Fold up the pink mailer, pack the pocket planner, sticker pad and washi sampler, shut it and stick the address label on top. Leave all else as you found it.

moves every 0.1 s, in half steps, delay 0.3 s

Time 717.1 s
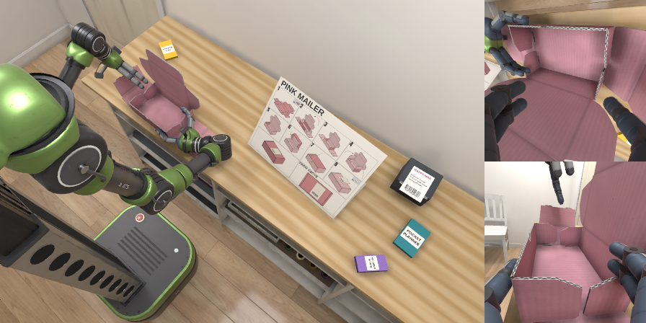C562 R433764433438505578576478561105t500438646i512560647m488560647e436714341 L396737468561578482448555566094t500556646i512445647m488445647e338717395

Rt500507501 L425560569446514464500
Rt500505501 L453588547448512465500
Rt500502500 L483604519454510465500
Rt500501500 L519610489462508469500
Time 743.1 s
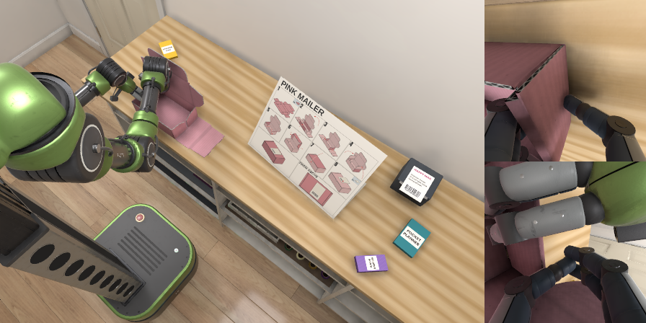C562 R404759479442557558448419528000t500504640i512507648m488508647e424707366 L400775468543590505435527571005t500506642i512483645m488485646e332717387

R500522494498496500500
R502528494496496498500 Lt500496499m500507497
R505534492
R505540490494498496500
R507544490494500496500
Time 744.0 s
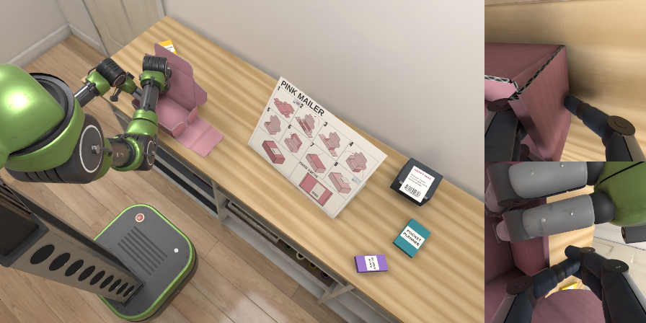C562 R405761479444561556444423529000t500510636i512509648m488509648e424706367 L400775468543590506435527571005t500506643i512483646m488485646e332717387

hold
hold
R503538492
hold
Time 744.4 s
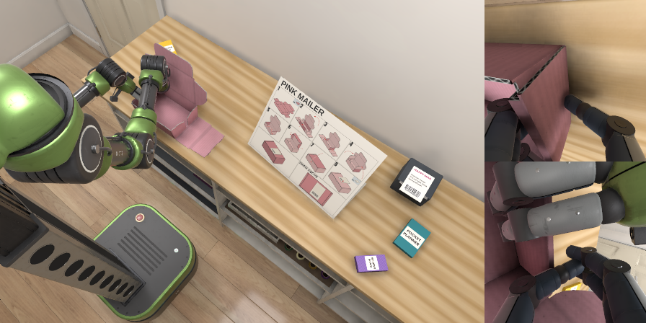C562 R405762479446564555442425530000t500513635i512510648m488510648e423705368 L400775468543590506435527571006t500506643i512483646m488485646e332717387

hold
Lt500492497i500505498m500509497
Rt500482509i500495499 Lt500485492i500512496m500515494
R503540490 L500506500t500482489i500514494m500517492
L502510500t500481490i500516494m500519492
R505542490 L502512500t500482490
L500514500
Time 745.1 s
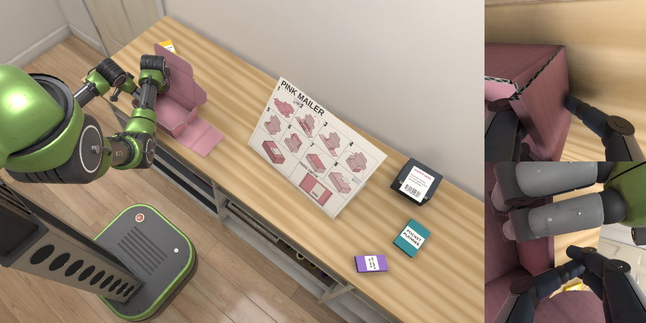C562 R405762479446564555442425531000t500513634i512510648m488510648e423705368 L400775468543590506435527571004t500505642i512484646m488485646e332717387

R505542490 L500516500
hold
hold
hold
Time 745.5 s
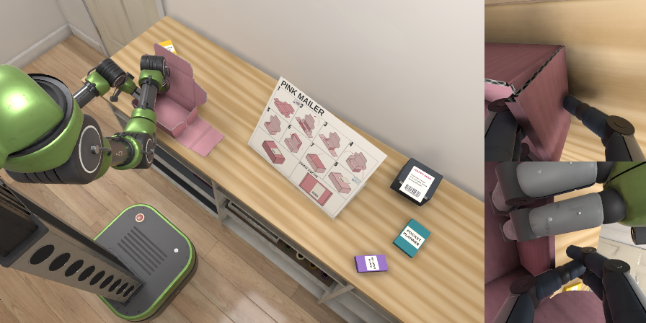C562 R405762479446564555442425530000t500514633i512510648m488510648e423705368 L400775468544590506435527571003t500504642i512483646m488485646e332717387

Rm500495499 L502506498t500491496i500508497m500510496
L502500498t500501500i500501500m500501500
L502498498t500501500i500499500m500499500
Lt500502500i500497500m500497500
L498490498t500503500i500496500m500496500
L496480494498500500500t500512501i500492500m500492500
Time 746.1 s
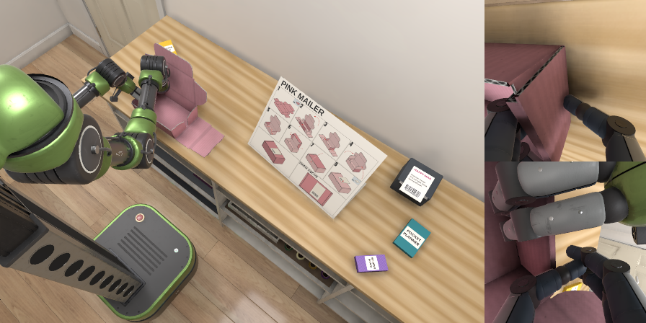C562 R405762479446564555442425530000t500514633i512510648m488510648e423705368 L400775468544590506435527571007t500507642i512482646m488484646e332717387

L493464486490496495500t500518502
L487450477481494489500t500514502i500497500
L482436475471498484500t500508502
L476430472465504482500
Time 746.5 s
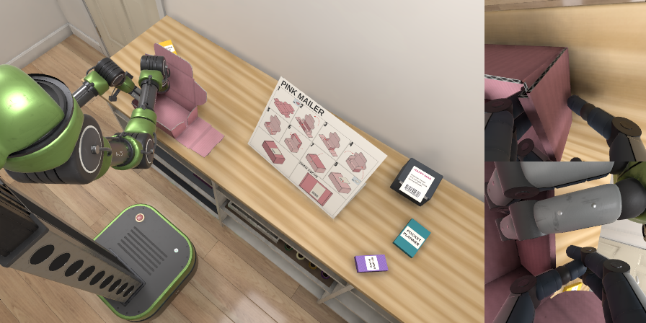C562 R405762479446564555442425530000t500514633i512510648m488510648e423705368 L399772467544590505435529570024t500518643i512476646m488477646e332717386

L466442464461508481500i500500501
L455466449459508485500
L446496434463506490500
L444520430468506494500
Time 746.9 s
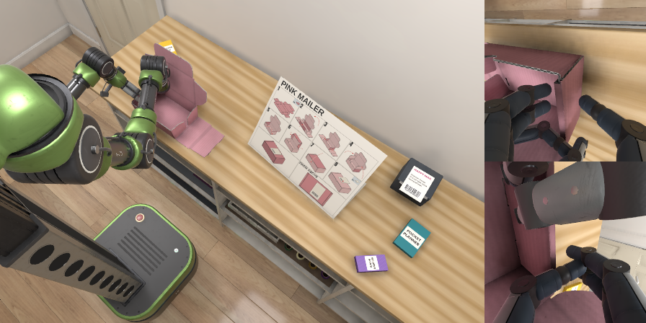C562 R405762479446564555442425530000t500514633i512510648m488510648e423705368 L395761460553584487439548563034t500526645i512475646m488475646e332717384

L457544447478504497500
L478556473
L498550498
L511536515
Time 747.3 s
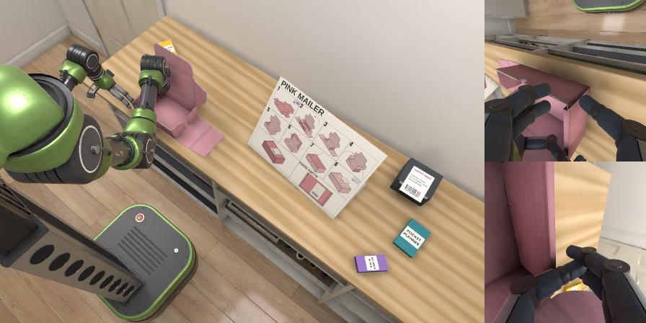C562 R405762479446564555442425530000t500514633i512510648m488510648e423705368 L386763450556578472443560556034t500526645i512475647m488475646e330716378

L519520523
L518510525
L515504519
hold
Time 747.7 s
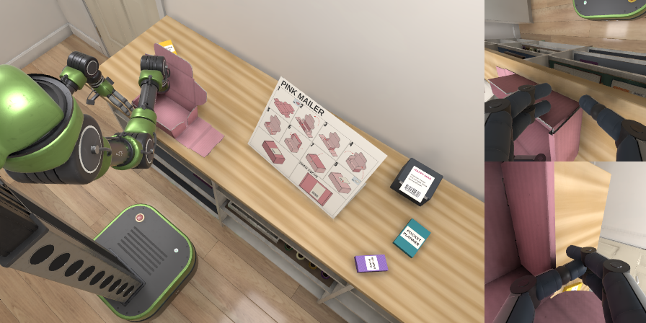C562 R405762479446564555442425530000t500514633i512510648m488510648e423705368 L387769451556578471443561555034t500526645i512475647m488475646e331716379

hold
Lm500500501
L504502504
hold
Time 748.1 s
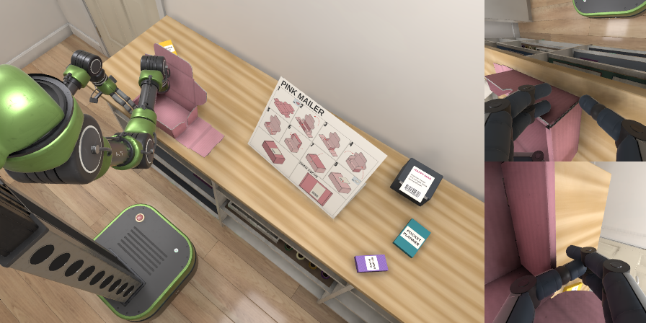C562 R405763478446564555442425530000t500514633i512510648m488510648e423705368 L389769453555578471443561555034t500526645i512475647m488475647e332717381

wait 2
L498490502t500496500i500505500m500505500
L494478502t500495500i500506500m500506500
L492468503t500495500i500506500m500506500
L496462506t500495500i500506499m500506499
L503458510500500500500t500495500i500506499m500506499
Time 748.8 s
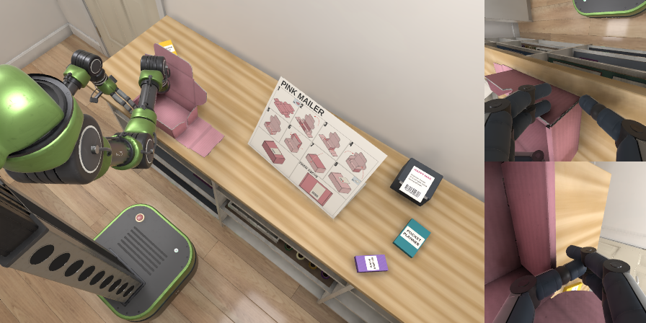C562 R405763478446564555442425530000t500514633i512510648m488510648e423705368 L388768453556578471443561555030t500524645i512477647m488477647e332716381

L515454519502500498500t500495500i500505500m500506500
L527458524t500495500i500504500m500505500
L536466528502500498500t500495500i500504500m500505500
L546478531504500500500t500495500i500505500m500505500
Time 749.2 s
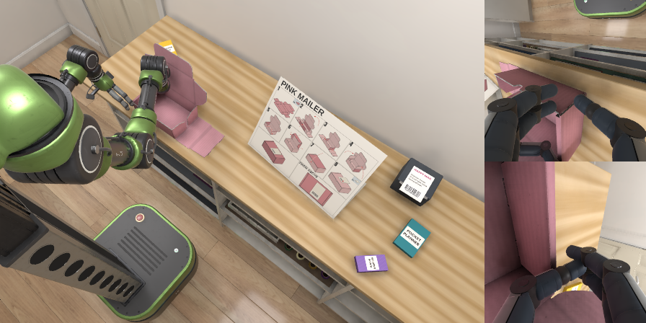C562 R405763478446564555442425530000t500514633i512510648m488510648e423705368 L388761453556578472443561555015t500517645i512485646m488485646e332717382

L552488533t500495500i500505500m500505500
L550500531504498500500t500495500i500505500m500505500
L544506527t500495500i500505500m500505500
Rt500480510 L539512523502498502500t500498500i500502500m500501500
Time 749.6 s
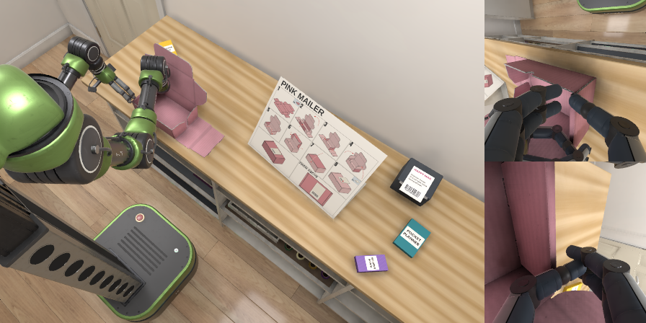C562 R405763478446564555442425530000t500514633i512510648m488510648e423705368 L393756457556578473443560556005t500512645i512489647m488490647e335717388

L533516516502500502500t500494497i500505498m500505498
L523520512t500485492i500512494m500512494
L516522505502500502500t500478487i500518491m500518491
Rt500480511 L508524503i500515492
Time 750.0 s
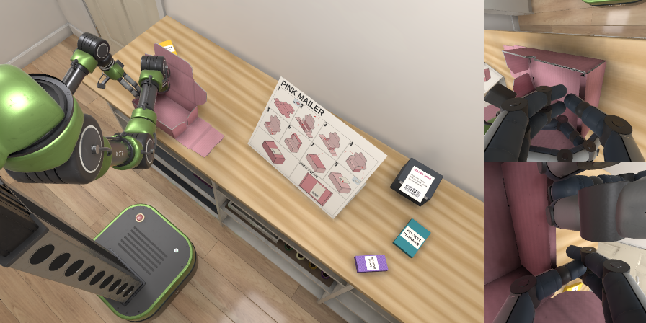C562 R405763479446564555442425530000t500514632i512510648m488510648e423705368 L400757461556579475442559557000t500506645i512494646m488495646e337717392

L506528500502498504500t500488494i500510496m500511495
L504528500504498504500t500496498i500504499m500505498
L504528502504498504500t500502501i500499501m500499500
L504526500502500504500t500496497i500506497m500507497
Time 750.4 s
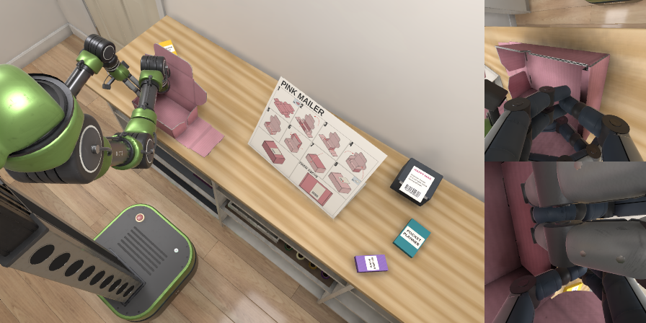C562 R405763479446564555442425530000t500514632i512510648m488510648e423705368 L402760462555580476442557557000t500501642i512497645m488498645e337717393

Rm500496499 Lt500489492i500514492m500515492
Lt500487491i500518490m500519490
Lt500489493i500516491
Lt500491494i500515492m500516491
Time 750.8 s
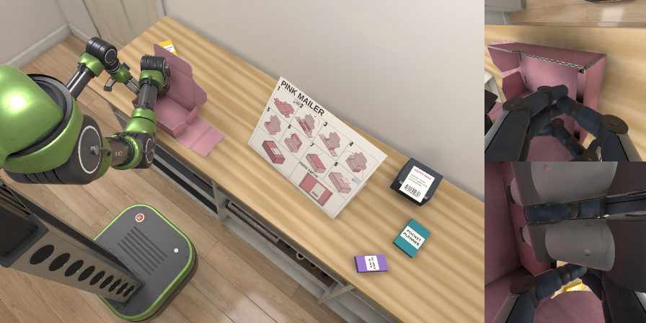C562 R405763478446564555442425530000t500514632i512509648m488510648e423705368 L402762462554582478440555558000t500497639i512495646m488495646e337717393

Lm500515492
Lt500492494i500514493
Lm500514493
L506518498i500513493
L506524498500500502500t500493495m500513493
L506528498
L506528496i500512494
L508528497498500502500t500496497i500511495m500512494
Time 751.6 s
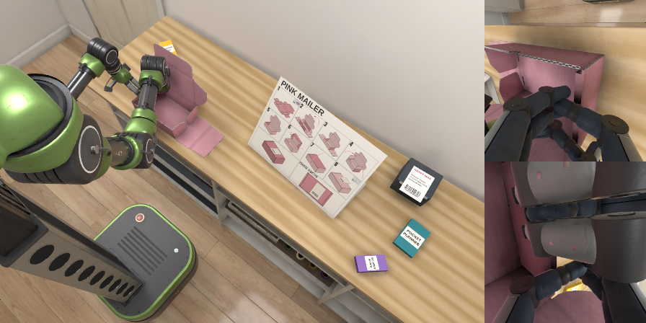C562 R405763478446564555442425530000t500514632i512509648m488510648e423705368 L402763462553582478440554559000t500494636i512498644m488499644e337717393

Lt500499499i500509496m500510496
R501528492498498506500 Lt500504503i500504499m500505499
R499508492499498508500 Lt500510506i500499501m500500501
R496488496501498508500 L506520496t500515509i500495504m500495504
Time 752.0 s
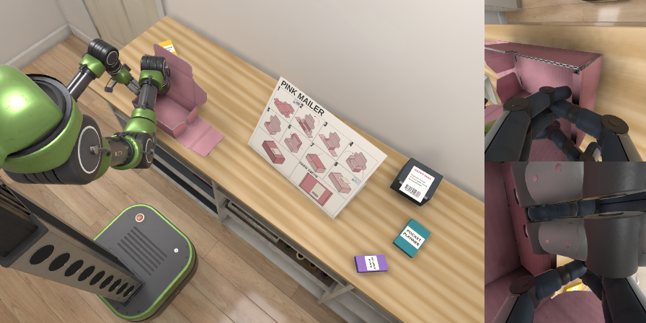C562 R405763478446564555442425530000t500514632i512509648m488510648e423705368 L402763462552583480439553559000t500492633i512499643m488499644e337717393

R494466500 L506512496494500498500t500516509i500494504m500494504
R496448504m500498499 L506508496494502496500
R500434506 Lt500509506i500503499m500503499
R515438491t500489506 Lt500501501i500510495m500511494
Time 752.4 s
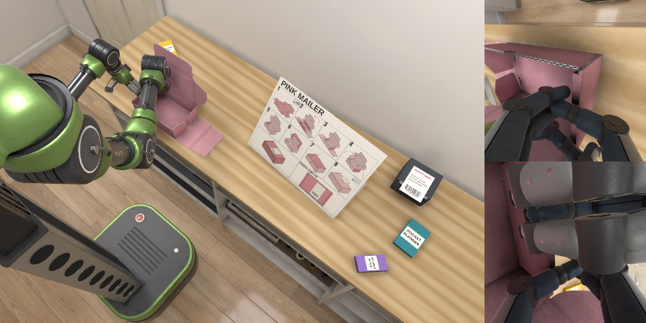C562 R405762478444563554443424530000t500509635i512506648m488506647e424706367 L402763462552583480439552559000t500492633i512496645m488497646e337718392

R534448470i500501500m500501500 L504510496498500498500t500496497i500513492m500514491
R547466449 Lt500497498m500512493
R554480437 Lt500502501i500506497m500506497
R552492433 L502508496t500507505i500500501m500501501
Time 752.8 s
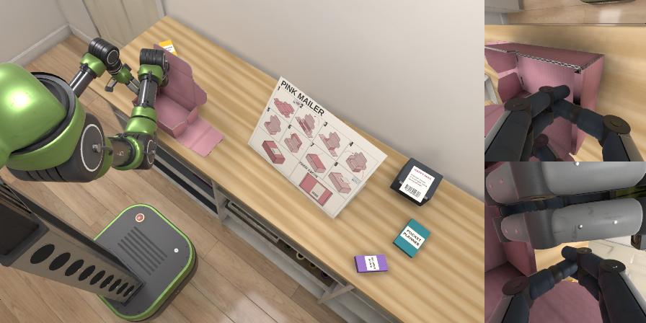C562 R405752478444562555444423529000t500505637i512504647m488505647e424707366 L402763462553582478440554558000t500493633i512498645m488499645e337717392

R552498433 Lt500512507i500495503m500496503
R550500437t500489505 Lt500516509i500492504m500493504
R554500439
R554500441 Li500494503m500494503
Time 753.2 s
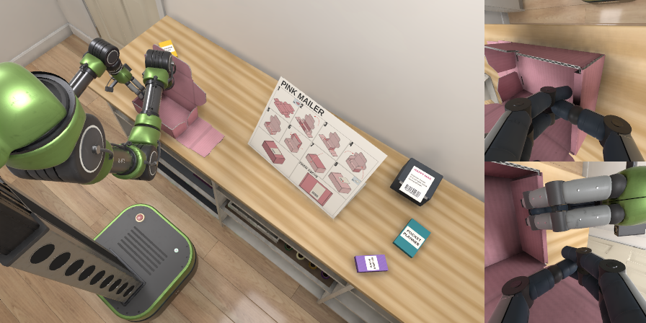C562 R415749468443562555444422529000t500505637i512504647m488505647e426711357 L403763462553582478440554558000t500494632i512498645m488499646e337717392

R556500439i500502501
R556500439498500500500 L500508498t500507505i500502499m500502499
R558498442498500498500 L500504498498500498500t500500501i500510494m500510494
R558498442 L500500498t500496498i500514492m500513492
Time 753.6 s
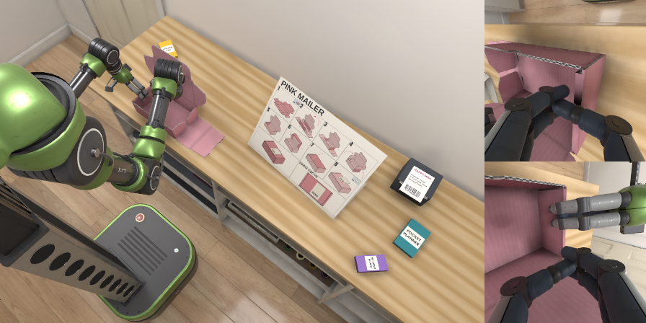C562 R423749458443561555444422529000t500503637i512504647m488504647e428713349 L403763462553582478440554558000t500495633i512495647m488497647e337717392

R558498444498500498500 L500496498496502496500t500498499i500510494m500509494
R558498442m500502501 L500492498t500503502i500504498m500503498
R558498442498500498500 L498490498t500508505i500498501m500498501
R558498442 L498488498498500498500t500513508i500493504m500493504
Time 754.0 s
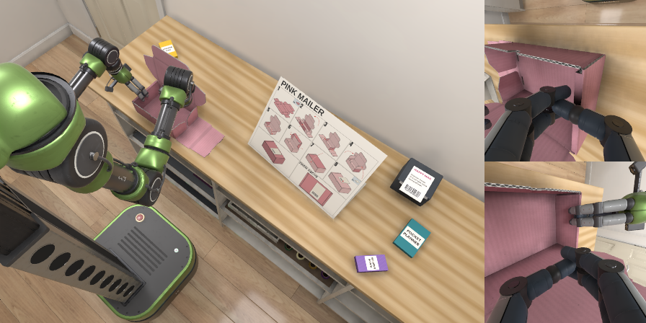C562 R433748449444562554444423530000t500503637i512503647m488504647e429715343 L403763462553581477440555558000t500495632i512499644m488501645e337717392

R558498442i500503501 L498488498498500498500t500514508i500493504m500492504
R558504444 Lt500520508i500493504m500492504
R557512448 Lt500516505i500496502
R557522450 L498500500t500513504i500499500m500498501
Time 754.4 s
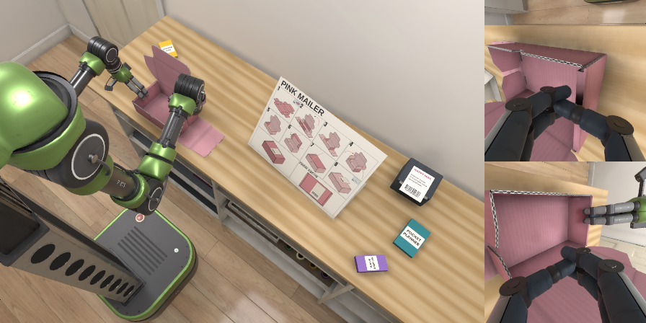C562 R442748440444563554443424531000t500503637i512503647m488504647e429716338 L402761462554580476441557557000t500501637i512496647m488497647e337717393

R557528452502500502500 Lt500511504i500501499m500501499
R557536454 Lt500510505i500502499
R559544456502500504500 Lt500514505i500502499m500502499
R550542463502500502500 Lt500504502i500509496m500509496
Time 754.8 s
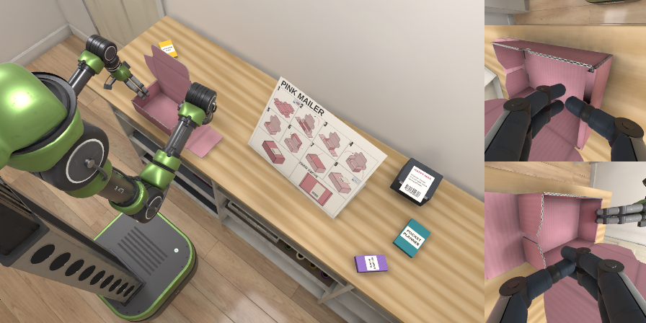C562 R451750432444563554443423530000t500503637i512503647m488504647e429716334 L403760462555580476442557558001t500510639i512492648m488492649e337717393

R532530476 Lt500494498i500516492m500517492
Lt500487494i500520489m500520488
Lm500514491
Li500512493m500511493
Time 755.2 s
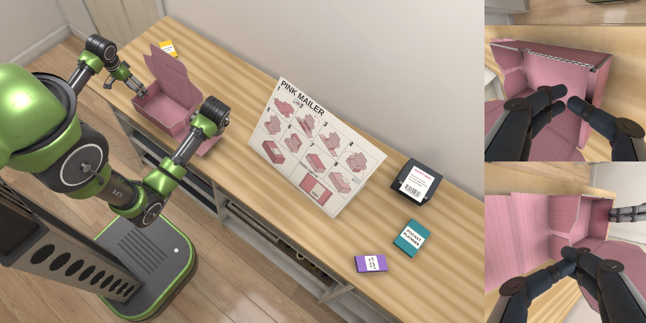C562 R459756426443561555445422529000t500503637i512503647m488504647e430717332 L402760462555580476441557558000t500510640i512498646m488498647e337717393

Lt500497499i500506496m500506496
R500500496t500492503m500503501 L498498496t500500501i500503498m500503498
R505504490t500487504i500507501m500507501 L498488496t500505503i500496501m500495501
R511510485498502498500t500478506i500515502m500514502 L502476496t500514505i500483503m500483503
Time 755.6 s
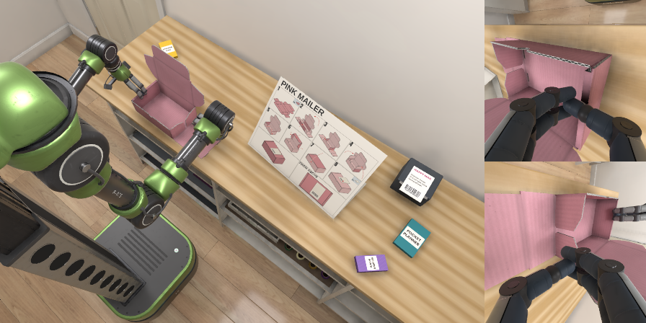C562 R460757425443561555444422529000t500503637i512503647m488504647e429717332 L402760463555580476442557557000t500506638i512504643m488504643e337717393

R513514479496504496500t500474506i500518502m500517502 L518466495504500500500t500520505i500474503m500478503
R518518475t500484503i500514500m500514500 L539464492506500504500t500517504i500477503m500477503
R520520473496504494500m500508499 L557474488511502509500t500509502i500484501m500483501
R524524469496504494500t500498501i500503499m500503499 L567488480513502511500i500493500m500491500
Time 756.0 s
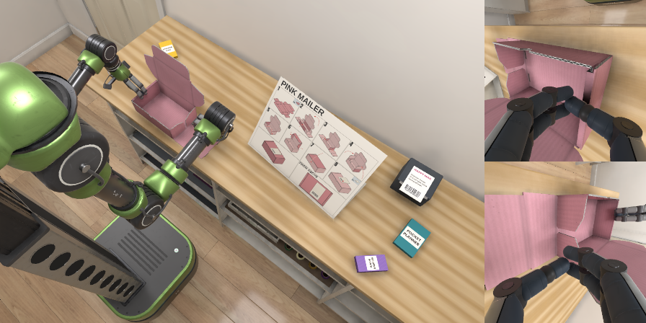C562 R461758424443562555444423530008t500487642i512512648m488512648e429717331 L403758462555580476441557557003t500515642i512494645m488494645e337717393

R528528468495504492500t500500501 L570510476515502511500m500496500
R530532466493504492500t500501501i500499499 L564534472513502509500m500499500
R530530468493504492500t500502501m500499499 L548560475t500500501
R528528470493504492500 L531578478506500502500t500499501
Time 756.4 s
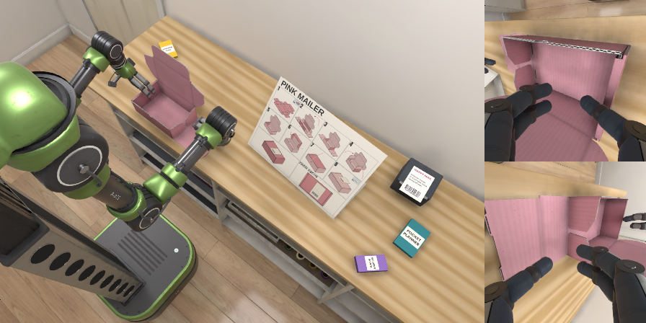C562 R465762419447565554442425533029t500476644i512522648m488522648e428717329 L413755460550584481439550561035t500527645i512475647m488475647e340717396

R526524476495504492500 L517584485i500501500
R521522479494502494500i500499500 L509578491
R519520483496502494500t500501501m500499500 L502560494500500500500
R517518485496500494500 L500544496
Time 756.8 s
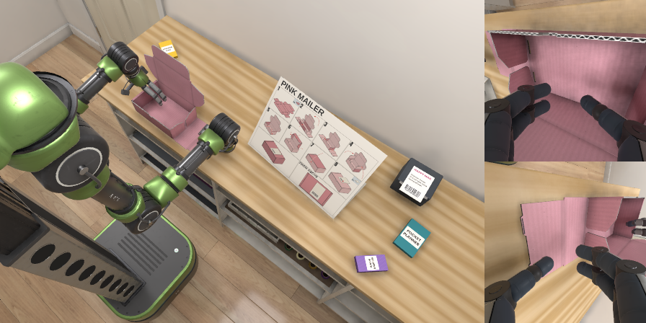C562 R470767414451569553440429537026t500478645i512521647m488521647e428717328 L419766456548586484438546564035t500527645i512474647m488475647e340717396

R513512489 L500532498
L498526498
L500524496t500504501
hold
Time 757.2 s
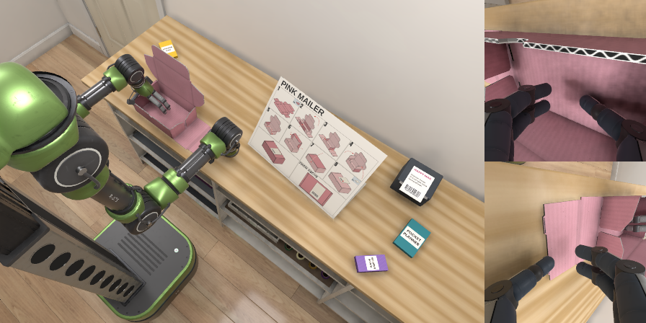C562 R473770412454572552438432539024t500479646i512520647m488520647e428717328 L420773456548587485438546564031t500523644i512475647m488475647e340717395

Lt500509504
Lt500511505
Lt500513505
Lt500515505
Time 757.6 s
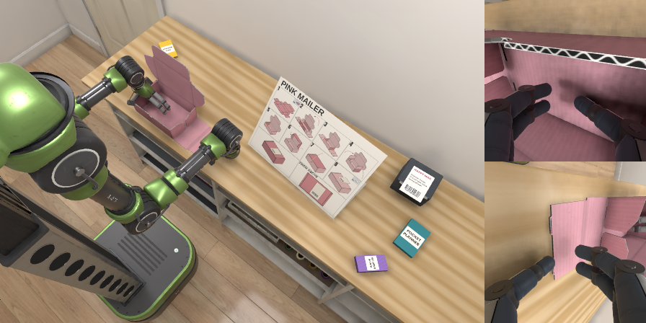C562 R473771411454572551437433539024t500479646i512520647m488520647e428717328 L419774457547587486438545564027t500519642i512475647m488475647e340717396

R498506502498502500500 Lt500516505
R495518508 Lt500517505
R491522513496502498500 Lt500518505
R487518517 Lt500519505
R485508517 Lt500520505
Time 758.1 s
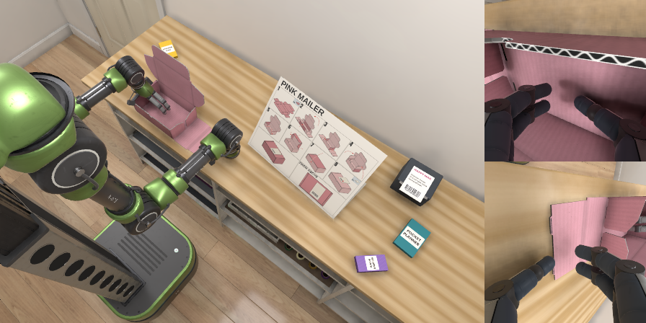C562 R473772412454573551438433540024t500479646i512520647m488520647e428717328 L419774457547587486438545564028t500520644i512475647m488475647e340717396

R483504517 Lt500521505
R485496515502500502500 Lt500522505
R487488511504498504500 Lt500523504
R491476509507498510500 Lt500524504
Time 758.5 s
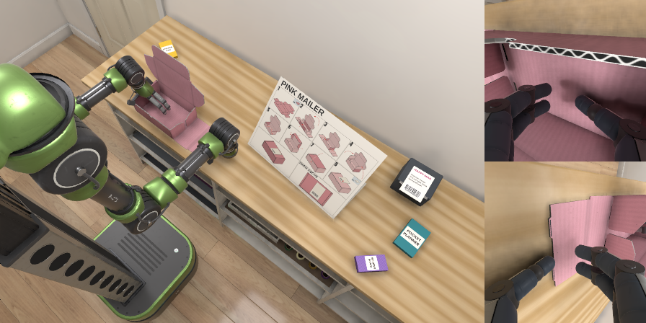C562 R471774414455574551437434541024t500479646i512520647m488520647e428717329 L419774457547587486438544564029t500521644i512475647m488475647e340717396

R491468509513496517500 Lt500524504
R487462511519496523500t500505499 Lt500525504
R483458517524494530500t500507498
R475458522528494534500t500510497 Lt500525504
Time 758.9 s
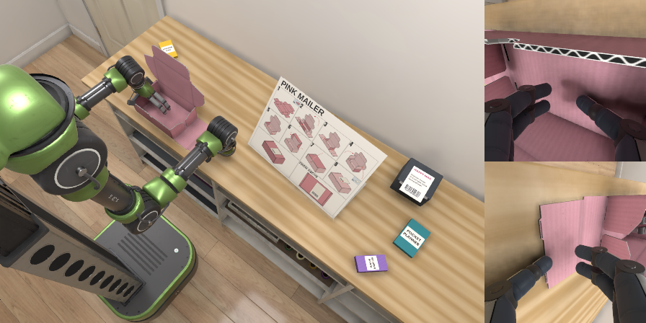C562 R469772415453572552439432539029t500474647i512520647m488520647e428717329 L420773456547587486438544564031t500523645i512475647m488475647e340717396

R466462532530492536500t500513497 Lt500525503
R458472537528492536500t500514497 Lt500524503
R451486539526494534500t500509499
R460494529520496527500t500500502
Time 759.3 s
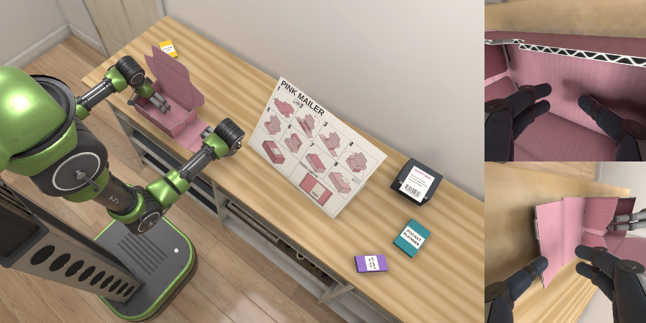C562 R469764416443558558448420529029t500473645i512520647m488520647e430717329 L420773456547587486437544565034t500525646i512475647m488475647e341717396

R475498520t500494504 Lt500525503
R502502498507498510500t500490505
R536510472505498508500t500488505 Lt500527503
R561524450505498508500t500486505
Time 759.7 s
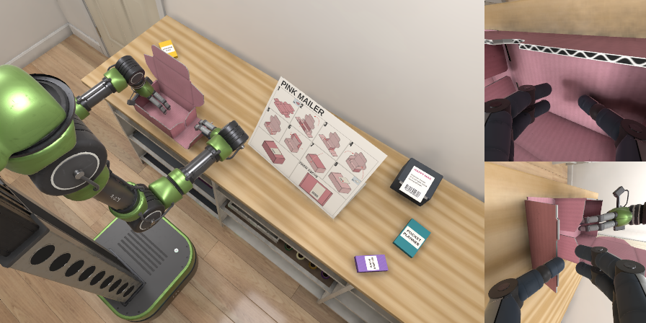C562 R462760421433540563461409516012t500491641i512520647m488520647e430717330 L420773456547587486437544564032t500524645i512475647m488475647e340717396

R574542441507498510500t500485504 Lt500527502
R563544450507498508500t500486504 Lt500528502
R542532471t500490502
R521516485502500502500t500500499
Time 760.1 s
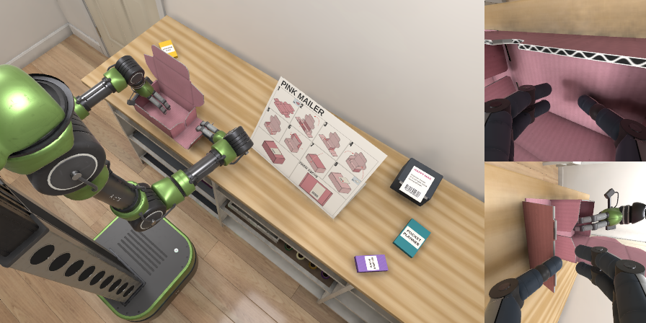C562 R467761417431535563465407513019t500484645i512520647m488520647e434716331 L420773456547587486438544564032t500524645i512475647m488475647e340717396

Rt500505498 Lt500528503
hold
Lt500529503
hold
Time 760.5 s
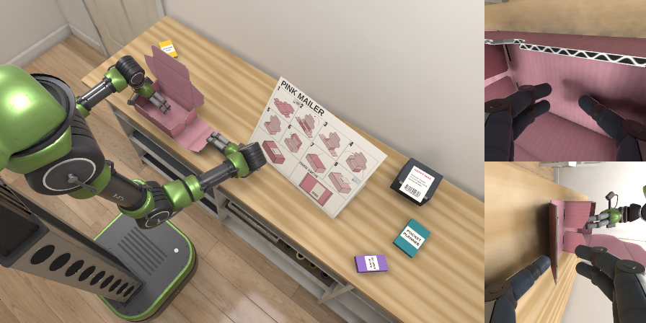C562 R474766411429530564468406509027t500475646i512520647m488520647e437716332 L420773456547587486438544564033t500525645i512475647m488475647e340717396

Rt500501500
R500502506 Lt500529502
R499504508
hold
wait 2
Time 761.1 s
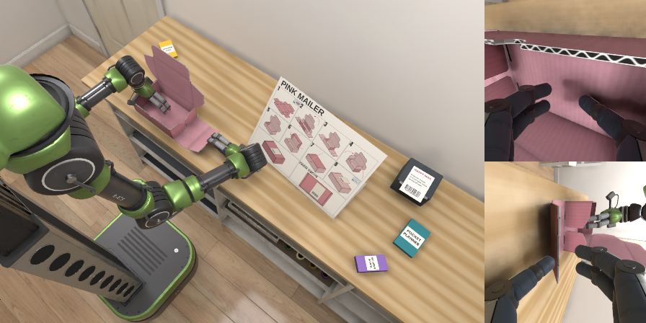C562 R474766411429531564468406510024t500479646i512520647m488520647e437716332 L420773456547587486438544564034t500525645i512475647m488475647e340717396

R496498506t500499500i500501500m500501500
R493496508t500490500i500509500m500510500
R489494509500500502500t500482500i500518500m500518500
R487494509t500476500i500524500m500525500
R488494507t500474500i500527500m500527500
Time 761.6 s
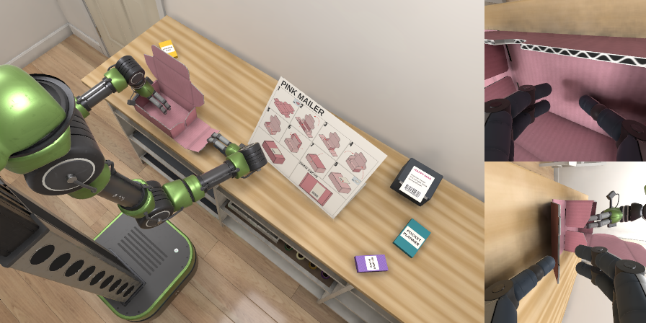C562 R474766412429531564468406510028t500476646i512522647m488522647e437716332 L420773456547587486438544564034t500525645i512475647m488475647e340717396

R488494507i500520499
R490494507502500502500i500511499
R490494507
hold
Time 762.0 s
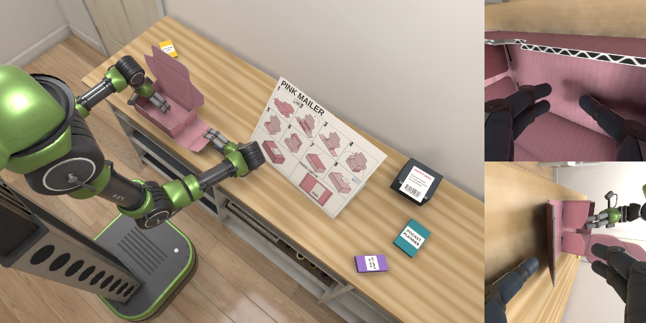C562 R472765413429530564469405510080t500451646i512548648m488548647e436716332 L420773456547587486438544564034t500525645i512475647m488475647e340717396

hold
hold
hold
R481504519502500502500
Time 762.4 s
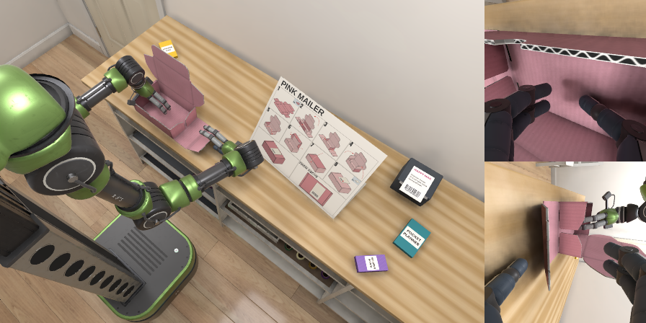C562 R470764413429529564470405509093t500445646i512554647m488554647e435716331 L420773456547587486438544564034t500525645i512475647m488475647e340717396

R462504536504498504500
R447504547
R443502548502500504500
R447502547 Lt500528503
R449500543
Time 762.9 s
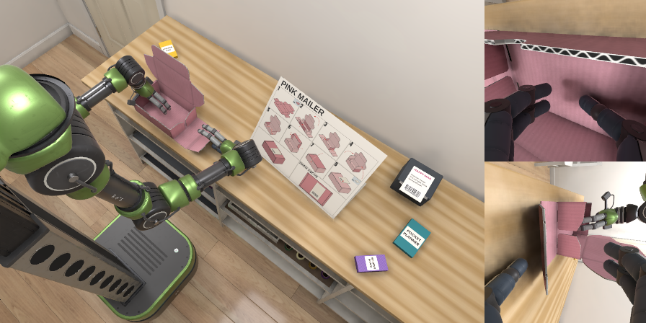C562 R466765417428527564471405507093t500445646i512554647m488554647e434716331 L420773456547587486438544564034t500526645i512475647m488475647e340717396

R453498541
R460498537
R470500528
R481502519t500501500
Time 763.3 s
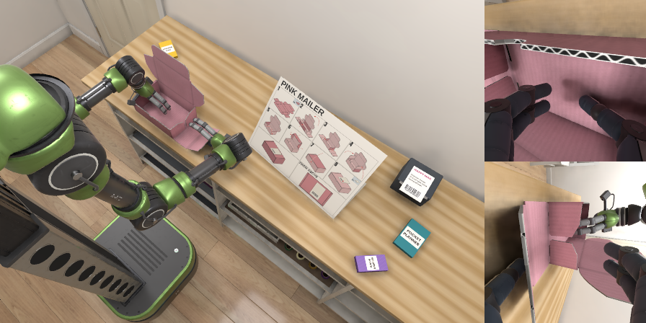C562 R459765423428526564472404507093t500444646i512554647m488554647e432716331 L420773456547587486438544564034t500525645i512475647m488475647e340717396

R485490511
R486476507
R481464509t500502500
R479464509t500503500
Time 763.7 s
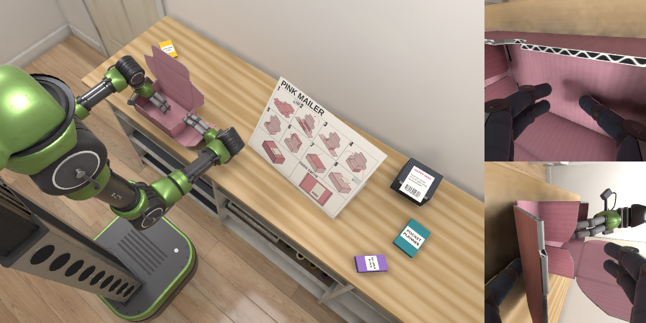C562 R454764427428526565472404507095t500442645i512554647m488554647e431717331 L420773456547587486438544564034t500525645i512475647m488475647e340717396

R484474507t500504500
R490486505
Rt500505501
hold
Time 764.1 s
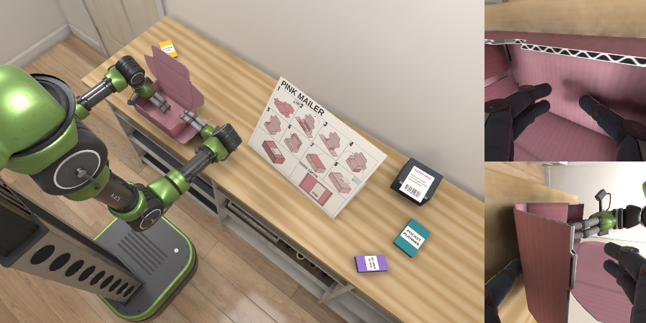C562 R451759428428526565472404507095t500442645i512554647m488554647e429717330 L420773456547587486438544564034t500525645i512475647m488475647e340717396

hold
hold
Rt500499500i500501500m500501500
Rt500495501i500506501m500506501
